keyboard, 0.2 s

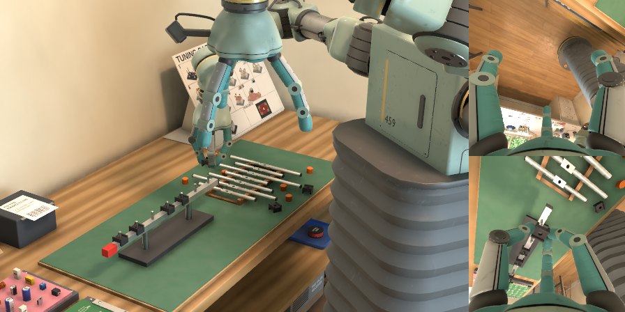R -45 758 1703, 0 100 1, 84 0 -54, 16, tips 0 -30 148, 8 5 147, -7 5 147. L 16 372 974, 0 100 0, -38 0 92, 142, tips 0 82 147, 71 -41 147, -71 -41 147. Base. Camera 906, 0 40 92, 100 -1 0

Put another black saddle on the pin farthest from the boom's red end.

R> f6 w1 x15 L> d1 w1
